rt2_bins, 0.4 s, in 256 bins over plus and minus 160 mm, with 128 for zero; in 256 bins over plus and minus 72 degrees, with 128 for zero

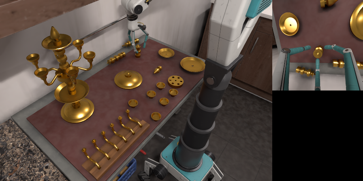R 556 -96 76, -9 -15 -99, 50 85 -17, 58, tips 0 -36 200, 31 18 200, -31 18 200. Base. Camera -207 698 791, 50 -51 -70, -71 -70 1

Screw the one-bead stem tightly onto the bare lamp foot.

0 129 129 116 139 122 128 170 128 128 128 128 128 128 128 128 128 128 128 128
